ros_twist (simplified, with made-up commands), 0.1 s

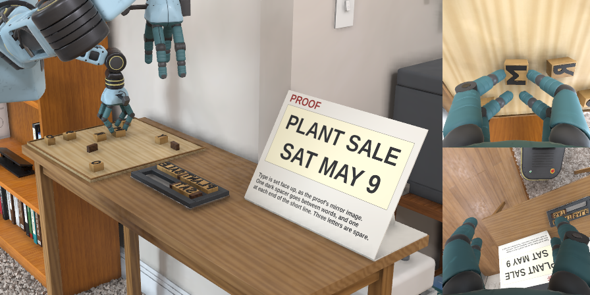R 343 -278 426, 0 0 -100, 0 100 0, 112, tips 19 -66 131, 19 66 131, -19 66 131, -19 -66 131. L 363 548 36, -2 7 -100, -97 -26 0, 29, tips 19 22 130, 19 -23 131, -19 -12 127, -19 12 128. Base. Camera 47 -1586 736, 28 90 -34, 95 -30 0

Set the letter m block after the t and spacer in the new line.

right_twist: {linear: {x: 0.000, y: 0.000, z: 0.000}, angular: {x: 0.00, y: 0.00, z: 0.00}}
right_gripper: {position: 0.112}
right_thumb: {thumb_x: 0.000, thumb_y: 0.000, thumb_z: 0.000}
right_index: {index_x: 0.000, index_y: 0.000, index_z: 0.000}
right_middle: {middle_x: 0.000, middle_y: 0.000, middle_z: 0.000}
right_ring: {ring_x: 0.000, ring_y: 0.000, ring_z: 0.000}
left_twist: {linear: {x: 0.002, y: -0.007, z: 0.065}, angular: {x: 0.00, y: 0.00, z: 0.00}}
left_gripper: {position: 0.014}
left_thumb: {thumb_x: 0.000, thumb_y: 0.000, thumb_z: 0.000}
left_index: {index_x: 0.000, index_y: 0.000, index_z: 0.000}
left_middle: {middle_x: 0.000, middle_y: -0.012, middle_z: 0.012}
left_ring: {ring_x: 0.000, ring_y: 0.012, ring_z: 0.012}
cmd_vel: {linear: {x: 0.000, y: 0.000}, angular: {z: 0.00}}
